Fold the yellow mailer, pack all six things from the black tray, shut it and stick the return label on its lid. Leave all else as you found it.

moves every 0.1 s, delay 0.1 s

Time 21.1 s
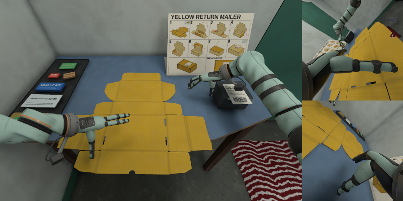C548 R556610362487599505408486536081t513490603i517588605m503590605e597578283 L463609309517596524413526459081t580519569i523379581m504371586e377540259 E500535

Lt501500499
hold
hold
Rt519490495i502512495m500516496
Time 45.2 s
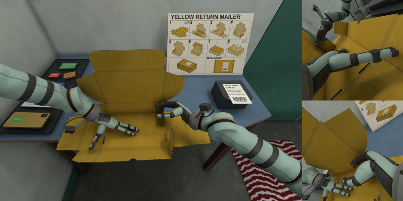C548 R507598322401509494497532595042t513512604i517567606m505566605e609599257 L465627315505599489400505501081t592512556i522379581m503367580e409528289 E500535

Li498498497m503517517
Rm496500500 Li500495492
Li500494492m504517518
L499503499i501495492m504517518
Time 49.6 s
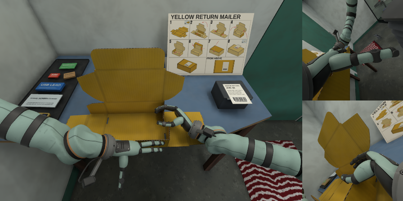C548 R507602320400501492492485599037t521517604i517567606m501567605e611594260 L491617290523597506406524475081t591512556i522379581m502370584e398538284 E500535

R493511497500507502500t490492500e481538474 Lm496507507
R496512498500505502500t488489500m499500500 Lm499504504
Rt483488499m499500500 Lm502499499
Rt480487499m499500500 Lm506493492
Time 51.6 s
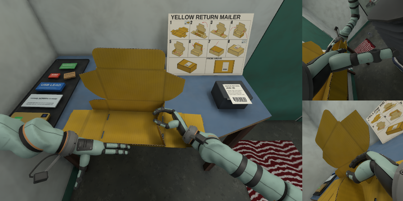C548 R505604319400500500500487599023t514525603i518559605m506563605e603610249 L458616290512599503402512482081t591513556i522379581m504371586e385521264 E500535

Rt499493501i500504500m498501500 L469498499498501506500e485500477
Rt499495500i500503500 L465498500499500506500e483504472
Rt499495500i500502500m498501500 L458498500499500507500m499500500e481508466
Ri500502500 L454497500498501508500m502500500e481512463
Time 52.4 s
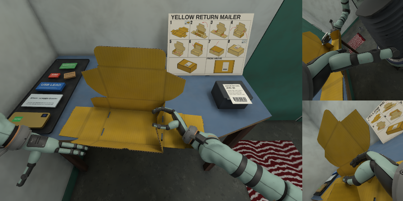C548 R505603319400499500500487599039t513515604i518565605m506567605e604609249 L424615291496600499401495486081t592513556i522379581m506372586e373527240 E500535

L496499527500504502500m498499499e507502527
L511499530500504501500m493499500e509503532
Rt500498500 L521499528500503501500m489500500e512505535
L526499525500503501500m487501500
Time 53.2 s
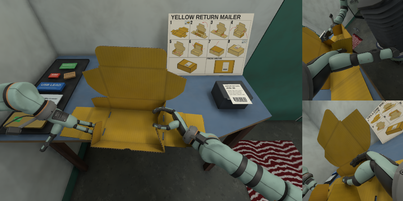C548 R505604319400500501501487599040t513513604i518565605m506567605e603609249 L436615313492600499400492499081t592513556i522380582m493371584e384530267 E500535

L532501507500510500500i500498497m509500501
L530500498500510500500i501498497m505503505
L525499489501510500500i501499497
Li501499498m501502503
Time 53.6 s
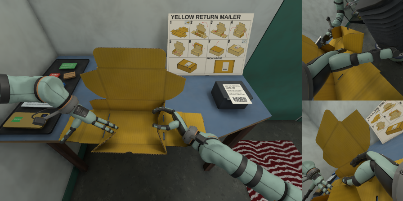C548 R505604319400499501501487599041t513513604i518566605m506567605e603609248 L449616314492600500401492514081t592513556i522379580m503369583e390530275 E500535

L494499502500498500500i501500500
L480499508500492500500i501501503
L472498504500490500500i501504506
L467498497500491500500i501509511
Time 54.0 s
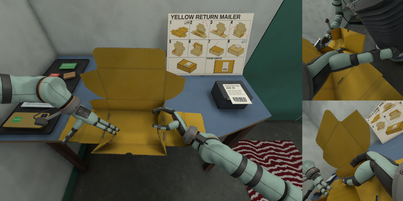C548 R505604319400499500501487599041t513513604i518566605m506567605e603609249 L445616315493600500401493509081t592513556i522373573m504371585e387530271 E500535

L464500490500492501500i503514517
L463501492500493501500i507515518
L463502503500495502500i512516517
L466500517500497502500i502503503
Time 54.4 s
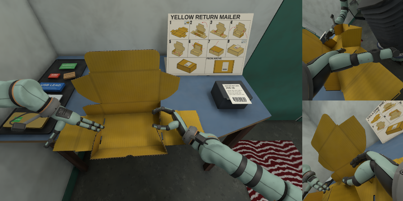C548 R505604319400499500500487599040t513513604i518566605m506566605e604609249 L430615314494600499400494496081t592513556i525385587m504371586e380531262 E500535

L468499529500498501500i497495495
L469499536i495493493
L471500539500499501500i497495495
L480501542i498497497e521512530
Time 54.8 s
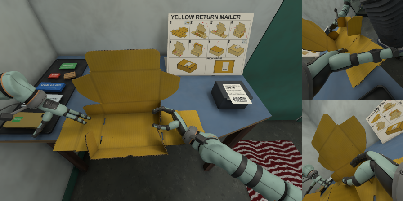C548 R505604319400499501501487599041t513513604i518566605m506566605e603609249 L416615327493600499400493494081t592513556i524382583m504371586e383535268 E500535

L492500545501499501500
L500499537m499499497
L502499517m498495493
L502499503m497494491
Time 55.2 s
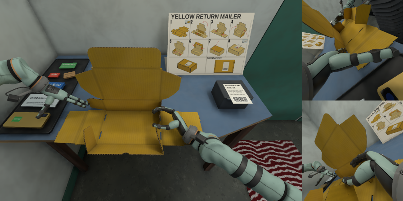C548 R505603319400499501501487599041t513513604i518566605m506566605e603610248 L412616343493600498400493493081t592513556i522379581m505371585e392540278 E500535

Lm496494491
Lm497495490
Lm498495490
L501498500m500496493
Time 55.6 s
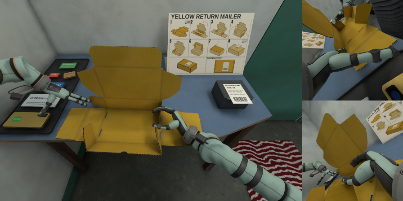C548 R505603319400499500501487599041t514513604i518566605m506567605e603610248 L412616343493600499401493493081t592513556i522379581m502365577e392540278 E500535

L501498500m502498495
L502498500m503500500
Lm503504506
Lm502506509
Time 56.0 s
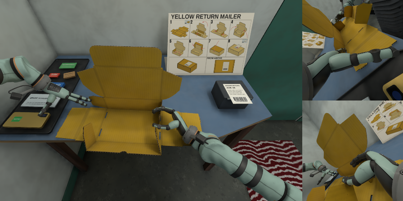C548 R505603319400499500501487599041t514513604i518566605m506567605e603610248 L412616343493600499401493493081t592513556i522379581m505364576e392540279 E500535

Lm499507509
Lm497503504
Lm494498497
Lm493494491
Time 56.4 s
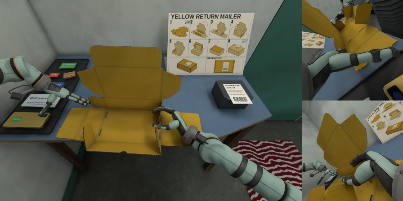C548 R505603319400499500501487599041t514513604i518566605m506567605e603610248 L412616343493600499401493493081t592513556i522379581m505372588e392540279 E500535

L503497491500504499500m493494491
L508496478499510498500m496494491
L520498474497510498500m501494491
L536503476495505498500m505498498
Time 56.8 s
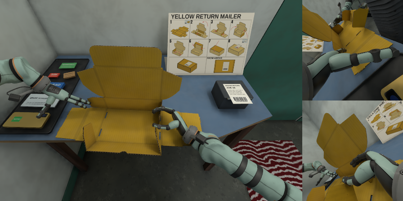C548 R505603319400499500501487599041t514513604i518566605m506567605e603610248 L415615337494600499400494502081t592513556i522379581m498367581e390538276 E500535

L545506478493502497500m505503504
L547507480492501497500m503505506
L536510484494501498500
L521514490497500498500
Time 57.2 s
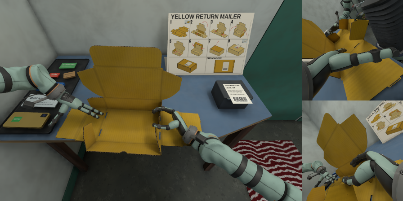C548 R505603319400499500501487599041t514513604i518566605m506567605e603610248 L434618328497599489400498506081t592513556i522379581m503371586e392538278 E500535

R494498498496500500500e481517487 L509517495
R494497499493502500500e453539464 L503518498
R499497500488504499500e442540460 L500515499m500495493
R499496500484506498500 L500513499m499494491
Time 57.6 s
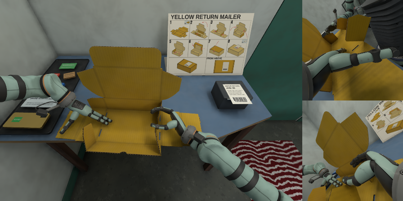C548 R503603319400500502502493600041t513513604i518566605m505567605e588622237 L437625327501599488400501505081t592513556i522379581m505368582e393543280 E500535

R498494503482506498500 L501511499m498495491
R499493505482504498500t499499500 Li501504505m497498496
R501493506482500498500 Li500508510m496502504
R501495505487499499500m498500500 Li499513515m496506509
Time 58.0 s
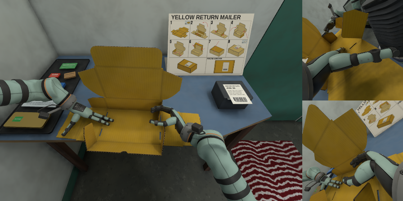C548 R503600321400505508509519598041t513513604i518566605m505566605e577625237 L438628327503599488400503505081t592513556i523375576m504362573e393545280 E500535

R501498502 Li499516516m496510514
Rm498502500 Li499516516m496515519
Rm498503500 Li499514514m497516519
R500499501500500500500 L500500500500500500500i499514513m498517518
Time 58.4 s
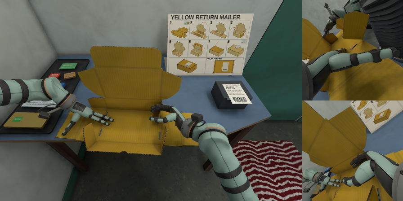C547 R503599322400507507509526596040t513512604i518566605m504565605e576625239 L438627327504599488400505505081t592513555i523380582m503366579e393545281 E500535

Li499511510m499517517
R500500500m498504500 Li500505503m500514513
L497504500i499499497m501513511
Rm498504501 Li499494493m501512511
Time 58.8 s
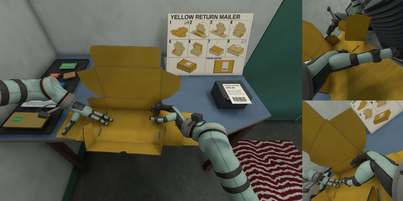C548 R503599322401507507509526596041t513512604i518566605m503565605e576625238 L439626327508599488400508505081t592513555i523385587m503372586e392545280 E500535

Rm498504501 Li499490488m502512510
Li500492491
Li500498499m501513512
R499500501499499501500 L498504499500500505500i501503504m500514514
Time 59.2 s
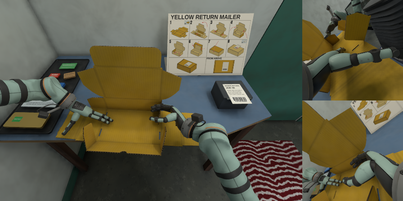C548 R503599322401507507509526596041t513512604i518566605m503566606e576625238 L439626327507599488400507505081t592513555i522376576m504370584e392545280 E500535

R499500503495498501500 L495509497500501508500i501504505m500513513
R499500505492497500500 L494513496500501511500m499512513
R500503505493497500500m499504499 L495513497i500501502m499515516
R501505503494498500500 L497511497499501507500i500504506m500516519
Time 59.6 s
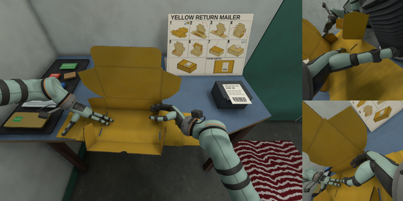C547 R502598323400508504506532594041t513512604i518566605m503566606e577624243 L437627327502599489400502505081t592513555i522376577m503364576e392544281 E500535

R503505501496498500500 L501510494499500507500i500509511m501516519
R505504500498498501500m497507500 L503510491i502511513m502516519
R507504498498498501500m497507500 L504510489499500508500i504510511m504516519
R508504497498498501500m497508500 L505510488499500509500i507509510m508516519
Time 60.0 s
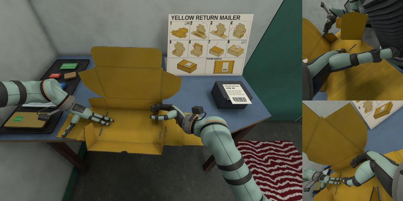C547 R504599323400508501504535594041t512512604i518566605m505565605e580623244 L438627326504599489400504502081t592513555i520377579m500365577e391544279 E500535

R509503496499498501500 L506510487499501509500i510505505m511517518
R509503496498498501500 L505511486499501509500i512501500m513517518
R508503496498498501500m495505500 L504511486499501509500i511498495m512517518
R507503496498498500500 L504511486499501509500i507496492m509517518
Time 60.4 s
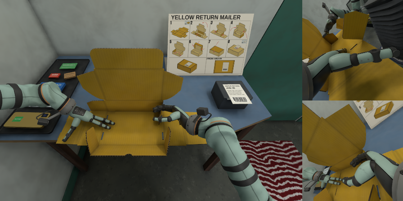C548 R506599320400508498501535594042t512512604i518566605m506568605e583622242 L440627321504599488400504498081t592513555i527377578m507365577e389542276 E500535

R507503496498498500500 L505509487i500495491m504516518
R507503496498498501500m494503500 L505508488499502508500i491494491m498516519
Li485496493m493515519
Rm494501500 L502507495i492502504m490516519
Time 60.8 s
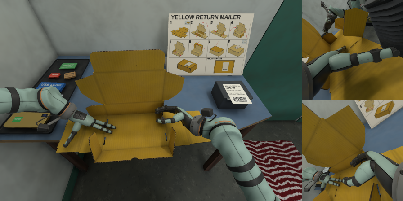C548 R508599319400508494498534594043t512512604i518566605m505569605e586621242 L442628317504599488400503496081t592513555i526372571m507363574e388541275 E500535

R503504500m493500500 Li499508511m490516519
L501507498499502508500i503507511m491516519
Rm493500500 Li503508511m494516519
R502504500497500500500m493500500 Li505513515m498516519
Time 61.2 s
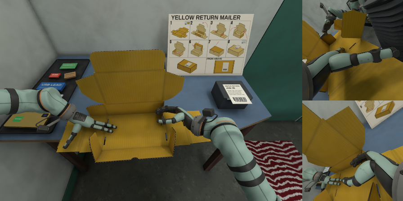C547 R508598319400508494497534594042t512512604i518566605m504568605e587621242 L442628317504599489400503497081t592513556i520375575m500363574e388541275 E500535

R500501502497497500500 Li507515516m501516519
R498499504497494500500m494500500 Li508513514m504516519
R498500507 Li508513513m505516519
R497502508 Lm505517518
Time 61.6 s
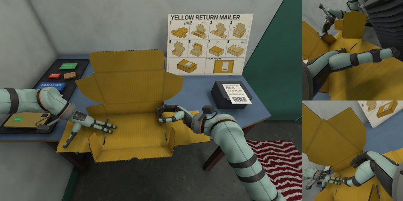C547 R508597320401509489493535593041t512512604i518566605m501565605e587619247 L442627317504599488400504497081t592513555i524378579m504365578e387541275 E500535

R498506506 Li505509509
R499508503m498507501 L499511498i502507507m502517518
R500508502m498510501 L498511501499504509500i498505505m501517518
Rm498512501 L498511504499505509500i495505505m499517518
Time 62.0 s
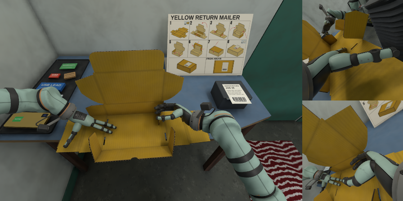C547 R507598322401509489493535593038t512512604i518566605m502559605e587619248 L442627318504599488400504496081t592513555i526378580m505366578e388542276 E500535

R499506502498499501500m497514501 L497511506499505509500i492506506m498517518
Rm497515501 L497511507499505509500i489509509m495517518
Rm497515500 L497511508499504509500i487511511m493517518
Rm497515500 L497511508499503508500i487513513m491517518
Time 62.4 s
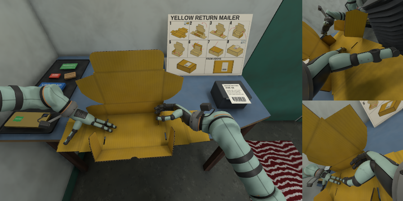C547 R507598322401508489493535593039t512512604i518566605m503562605e587619248 L442627321503599488400504503081t592513555i523378579m506366578e390543279 E500535

Rm497515500 L497509506i489513512m489517518
Rm496515500 L496506503499498509500i491515514m488518518
L496498501499495509500i495514512m488518517
Rm496514499 L495488499499494508500i500512511m490518517
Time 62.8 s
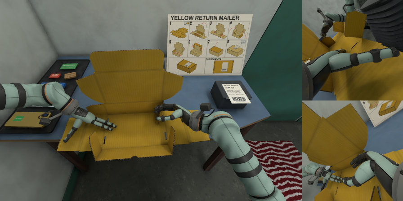C547 R507598322401508489492535593041t512512604i518566605m504566605e587619248 L442626321502599488400503505081t592513555i517380582m501368581e390541279 E500535

L495479496500494506500i507507506m496518515
L496471494500495504500i514498497m505513512
Rm495512500 L497462492502497500500i507491492m512499500
Rm494512500 L499459488503498497500i501491492m508489492
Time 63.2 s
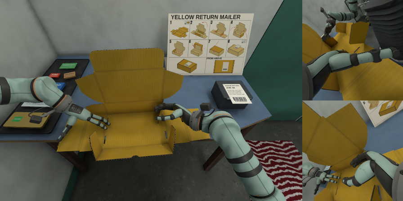C548 R507598321401508489492535593042t512512604i518566605m505567605e587619247 L440615318499599489400499498081t592513555i525388589m498386598e386532270 E500535

L506468482503498495500m504487489
L514481475503498493500i497498497m500491491
Rm494509500 L522494468502497492500
Rm493509500 L528504463502497492500m500498498
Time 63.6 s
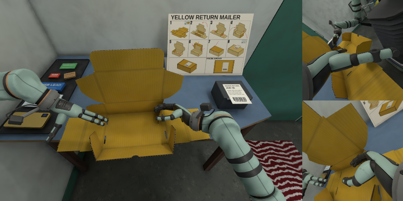C547 R507598321401508489492534594043t512512604i518566605m504569605e587619247 L444603309508600495400508494081t592513555i523380582m504373587e379529259 E500535

Rm493508500 L530507461502497492500m500499499e494501489
L530508460502497492500
Rm493506499 L530508460502496492500
L530509463502496491500
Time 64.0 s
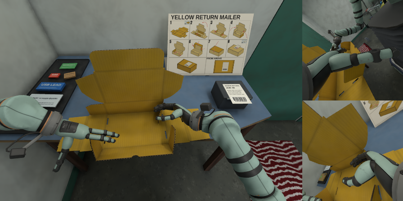C548 R507598321401508489492534594043t512512604i518566605m504569606e587619247 L458607291519598500402519489081t592513555i522380581m504371586e377529255 E500535

Rm494506499 L533514469502497491500
Rm494506500 L535520475502496491500
Rm494505500 L538524482502495490500
L539527487502495489500
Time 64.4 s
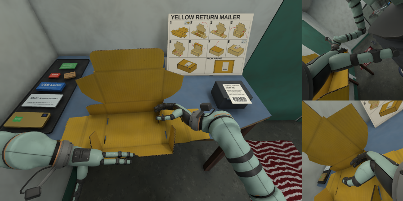C548 R507598322401508489492534594042t512512604i518566605m504568605e587619247 L473614279532595505407533484081t592513555i522380581m504371586e381539266 E500535

Rm494505500 L539529488502495489500
L536527489502495490500e521553524
L522516493e514532513
L508505497501499498500e504512503
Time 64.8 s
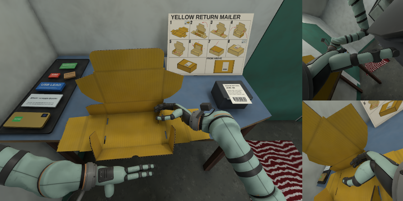C548 R507598321401509489492534594042t512512604i518566605m504567605e587619247 L489625274545589510414546479081t592513555i522380581m504371586e388558275 E500535

Le500503500
hold
Rm494505500
hold
L500500500
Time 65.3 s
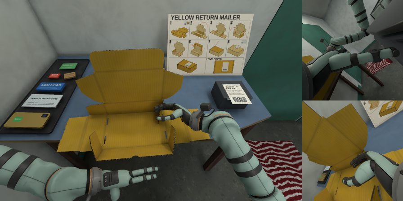C547 R507598322401508489492534594042t512512604i518566605m504567605e587619247 L489626274546588511414547478081t592513555i522380581m504371586e388559275 E500535

L500501501
L500500501
hold
hold
L503501501500499500500
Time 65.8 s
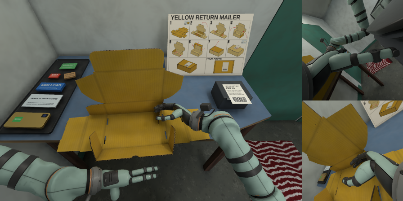C547 R507598322401508489492534594042t512512604i518566605m504567605e587619247 L489626274546588511414547479081t592513555i522380581m504371586e388560275 E500535

L514507511500495499500
Rm494504499 L523510521501491499500
L515498523500493502500
L502485522498498507500
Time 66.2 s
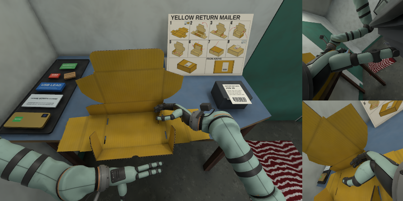C548 R507598322401508489492534594041t512512604i518566605m504566605e587619247 L495629280545588514417548472081t592513555i522380581m504371586e394563280 E500535

L496481521496500511500
L494481521496501514500
L494484520496502515500m499499499
Rm493506500 L495487519496501514500m498499499
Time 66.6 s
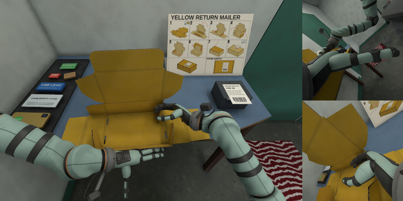C547 R507598322401508489492534594041t512512604i518566605m504566605e587619247 L493622289530595509410531470081t592513555i522380581m505372586e402541287 E500535

Rm493506501 L497492512497500509500m497499498
L499497505m494499498
L500499502m492499498
Lm490499499
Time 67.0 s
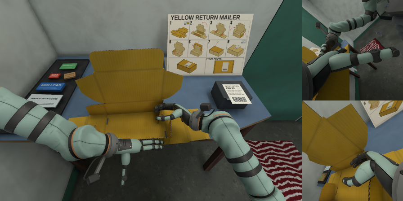C547 R507598322401508489492534594042t512512604i518566605m503567606e587619247 L491619293520598506407521471081t592513555i522380581m506371585e406532288 E500535

Lm489500499
Lm489501500
Lm491500500
Lm493501501
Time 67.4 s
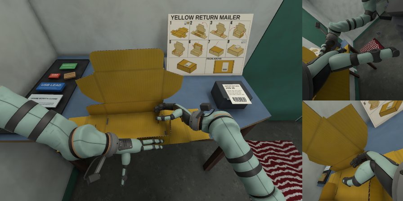C547 R507598322401508489492534594042t512512604i518566605m503567606e587619247 L491619293520598506406520471081t592513555i522380581m501371585e406532288 E500535

Rm494504499 Lm496501501
R501506500498500501500 Lm499501501
R502508499503498502500 Lm501501501
R503510497509495504500 Lm502501500
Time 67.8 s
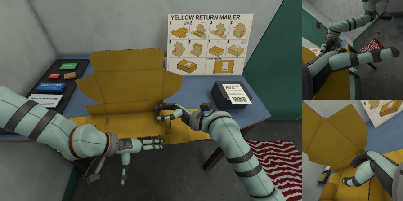C547 R507599322401508488491532594041t512512604i518566605m503566605e587620246 L491619293520598506406521471081t592513555i522380581m503371586e406532288 E500535

R504511497512494506500m494505500e495507488 L500500501
R504511498513494507500e491508488 Lm498500499
R503510498513496506500 Lm495498497
R502510498512499505500 Lm492497497
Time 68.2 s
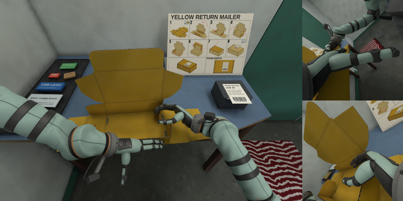C548 R508601320402504480481509598042t512512604i518566605m503568605e584622241 L491619293520598506407521471081t592513555i522380581m507373587e406532288 E500535

R500509498511503504500 Lm490499499
R498509499510507504500m496502500 Lm489501502
R496509500505509503500m496500500 Lm489502501
R495509500500509502500e489505485 Lm491501500
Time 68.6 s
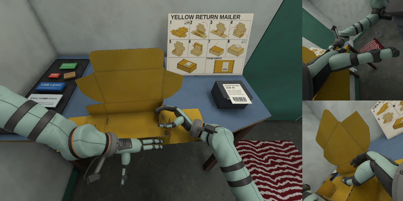C548 R508602319401501487487489599042t516513604i518566605m502569605e576626235 L491619293519598506407520471081t592513555i522380581m501372587e406532288 E500535

R497509500498506502500m497500500e496502490 Lm495500499
Rt494497500m497499500e498501494 Lm499494491
Rt492496500m497499500 Lm504493491
Rt491496500 Lm507493491
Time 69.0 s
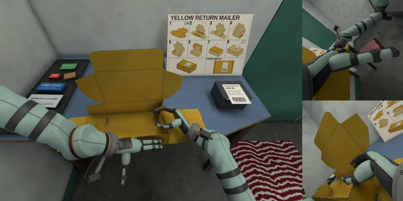C547 R507603320400500493493489599040t518514604i518566605m503568605e575626234 L491619294520598506407520471081t592513555i522380581m500372587e406532289 E500535

Rt490496500m497499500 Lm509494491
Rt489496499 Lm505496493e494507498
Rm497499500 Lm499501501e488515496
Rt488497499 Lm496503503e484520494
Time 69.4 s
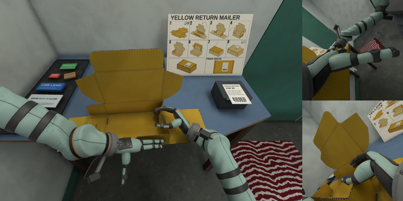C547 R507603320400501493493490599041t517513605i518566605m503567605e576626234 L491619294520598506407520470081t592513555i522380581m508367580e403535288 E500535

Rt487496499m497499500 Lm496502503e482524492
Le483526491
Rt487496498m496499500 Lm499499499e484528490
Lm499500500e484530489
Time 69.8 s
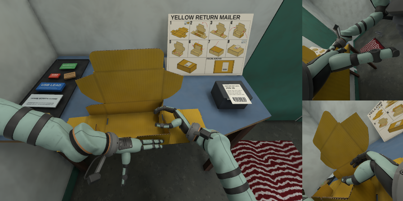C547 R507603320400501493493490599041t515513605i518566605m504567605e576626234 L491619293519598506407520470081t592513555i522380581m504370585e396546284 E500535

Rt487496498 Le486533488
L501500500m500501501e487536486
Rt487495498 Le489539484
Rt487495498 Le491543482
